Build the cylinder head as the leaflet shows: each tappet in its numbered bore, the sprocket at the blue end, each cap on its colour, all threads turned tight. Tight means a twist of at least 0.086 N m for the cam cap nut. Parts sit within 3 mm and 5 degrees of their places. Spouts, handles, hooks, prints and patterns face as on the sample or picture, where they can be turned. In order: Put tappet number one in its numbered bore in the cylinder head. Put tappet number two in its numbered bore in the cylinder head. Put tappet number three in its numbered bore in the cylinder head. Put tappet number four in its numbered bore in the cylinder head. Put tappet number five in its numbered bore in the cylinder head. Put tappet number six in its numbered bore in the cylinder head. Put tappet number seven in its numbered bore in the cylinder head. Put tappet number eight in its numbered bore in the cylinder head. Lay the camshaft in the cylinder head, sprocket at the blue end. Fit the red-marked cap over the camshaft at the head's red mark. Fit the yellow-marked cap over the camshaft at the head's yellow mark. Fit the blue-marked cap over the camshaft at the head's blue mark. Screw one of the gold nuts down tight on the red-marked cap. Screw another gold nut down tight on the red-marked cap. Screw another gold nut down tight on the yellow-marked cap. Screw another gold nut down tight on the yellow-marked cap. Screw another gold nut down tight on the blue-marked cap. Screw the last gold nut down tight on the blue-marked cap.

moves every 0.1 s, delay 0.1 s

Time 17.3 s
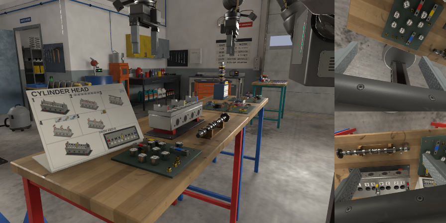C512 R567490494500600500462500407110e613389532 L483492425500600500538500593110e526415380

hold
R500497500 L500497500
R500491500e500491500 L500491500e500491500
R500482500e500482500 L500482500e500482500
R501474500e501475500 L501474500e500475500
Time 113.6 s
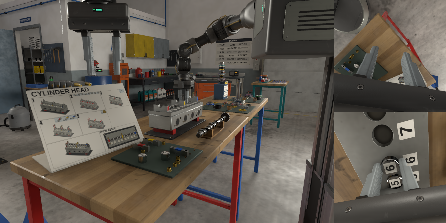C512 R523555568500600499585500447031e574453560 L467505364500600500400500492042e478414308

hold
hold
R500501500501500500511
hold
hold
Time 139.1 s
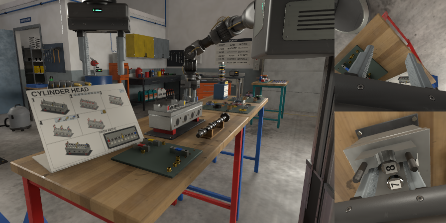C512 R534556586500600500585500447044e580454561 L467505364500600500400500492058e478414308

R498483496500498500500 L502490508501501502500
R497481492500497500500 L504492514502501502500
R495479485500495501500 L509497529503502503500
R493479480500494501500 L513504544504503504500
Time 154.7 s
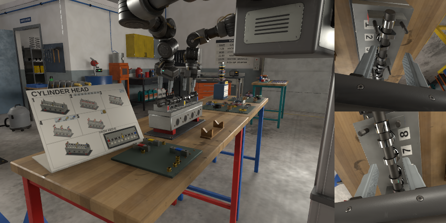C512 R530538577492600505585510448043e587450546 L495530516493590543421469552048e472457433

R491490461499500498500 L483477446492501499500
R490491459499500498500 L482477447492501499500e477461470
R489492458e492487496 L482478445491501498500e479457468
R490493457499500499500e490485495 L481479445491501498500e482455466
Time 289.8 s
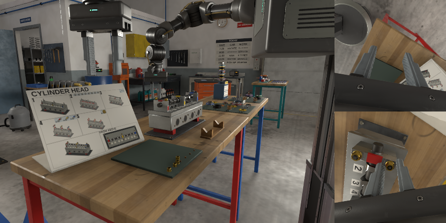C512 R485542520500600500400500500022e534439539 L467505364500600500403500523048e477415308

hold
hold
hold
hold
R499500500500516500500
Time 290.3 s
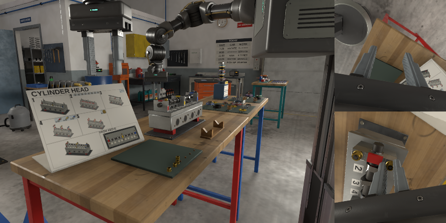C512 R485542520500600500400500500012e534439539 L467505364500600500403500523048e477415308

R499500500500539500500
R499500500500558500500
R500500500500565500500
R500500500500567500500
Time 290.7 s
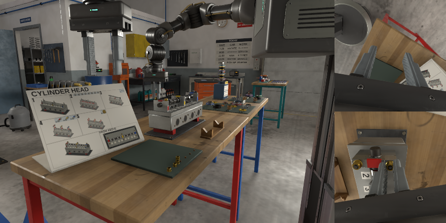C512 R485542520500600500408500540012e534442540 L467505364500600500403500523048e477415308

R500500500500567500500
R500500500500567500500
R500500500500566500500e502508503
R500500500500566500500
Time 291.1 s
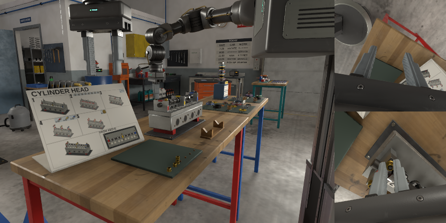C512 R485542520500600500472500596012e536447541 L467505364500600500403500523048e477415308

R500500500500567500500e501504502
R500500500500567500500e501502501
R500500500500566500500
R500500500500567500500e499498499 Le500500501
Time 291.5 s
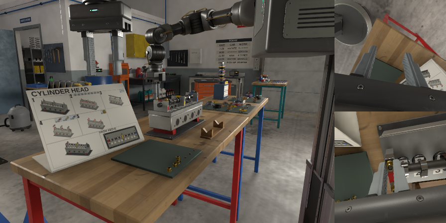C512 R485542520500600500555500583012e536449542 L467505364500600500403500523048e477415308

R499500500500566500500
R499500500500566500500e499498500
R499500500500566500500e499500500 Le500501500
R499500500500566500500e500500500
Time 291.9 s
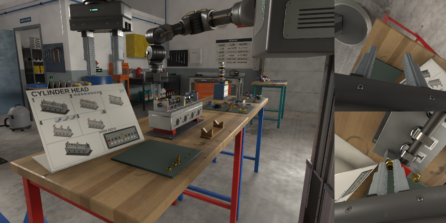C512 R485542520500600500600500510012e537449542 L467505364500600500403500523048e477415308

R499500500500567500500e499498500
R499500500500566500500
R499500500500566500500e499499500
R499500500500567500500e500501500
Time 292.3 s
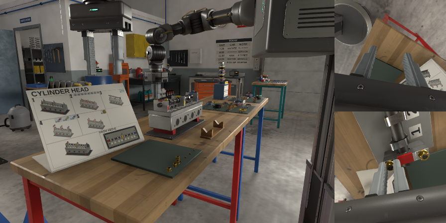C512 R485542520500600500572500431012e537449542 L467505364500600500403500523048e477415308

R499500500500566500500e499499500
R499500500500566500500e499499500
R499500500500565500500
R499500500500550500500
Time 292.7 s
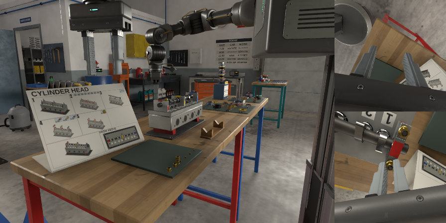C512 R485542520500600500492500400012e537449542 L467505364500600500403500523048e477415308

R499500500500528500500
hold
hold
R499500500500500500510
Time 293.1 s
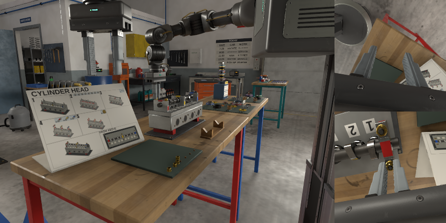C512 R485542520500600500449500414012e537450542 L467505364500600500403500523048e477415308

hold
hold
hold
hold
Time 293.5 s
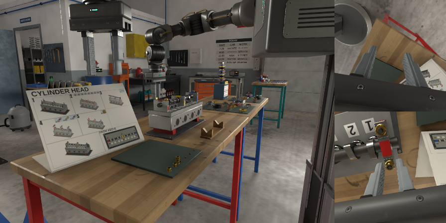C512 R485542520500600500449500414022e537450542 L467505364500600500403500523048e477415308

R501499500500484500500
R501499500500461500500e498491500
R500500500500442500500
R500500499500435500500
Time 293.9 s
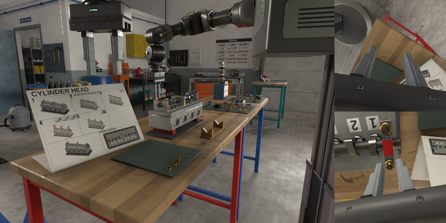C512 R485542520500600500468500405022e536449542 L467505364500600500403500523048e477415308

R500500499500434500500e497489497
R500499500500434500500
R500500500500434500500
R500499500500434500500e498488498
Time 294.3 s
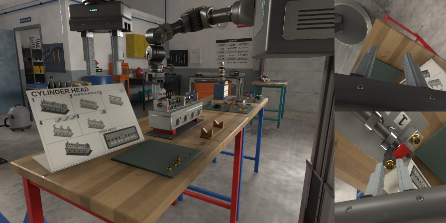C512 R485542520500600500551500414022e535445541 L467505364500600500403500523048e477416308

R501500500500434500500
R500500500500434500500e496485495
R500501500500434500500e498495498
R500499500500434500500
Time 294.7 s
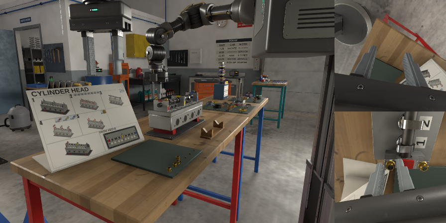C512 R485542520500600500599500484022e534441539 L467505364500600500403500523048e477415308

R500499500500434500500e501500501
R501500500500434500500
R500500500500433500500e502503502
R500499500500433500500
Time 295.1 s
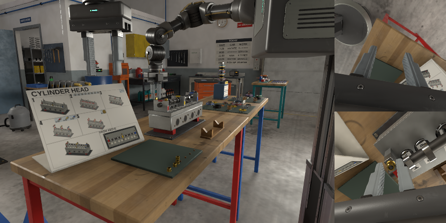C512 R485542520500600500576500565022e534440539 L467505364500600500403500523048e477416308

R500500500500433500500e501501501
R500500500500433500500
R500500500500434500500e501500501
R500500500500434500500
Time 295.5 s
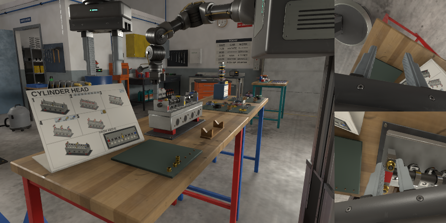C512 R485542520500600500499500600022e534440539 L467505364500600500403500523048e477416308

R500500500500433500500e501504502
R500500500500433500500
R500500500499434500500e502502502
R501500500500434500500e501502501
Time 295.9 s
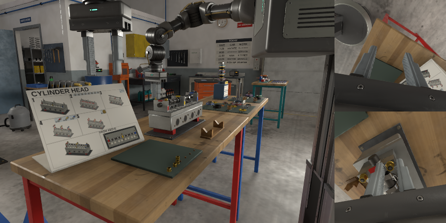C512 R485542520500600500423500564022e534440539 L467505364500600500403500523048e477415308

R501500500500449500500
R500499500500472500500
hold
hold
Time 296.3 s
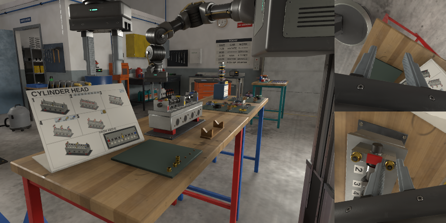C512 R485542520500600500400500502022e534440539 L467505364500600500403500523048e477415308

hold
R500500500500501500478
hold
hold
hold
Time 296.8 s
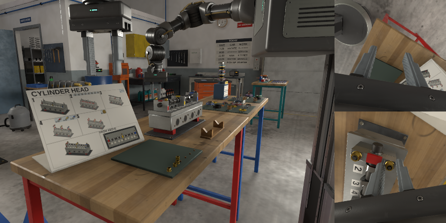C512 R485542520500600500400500501014e534440539 L467505364500600500403500523048e477415308

hold
hold
R499500500500505500500
R499500500500525500500
R499500500500547500500
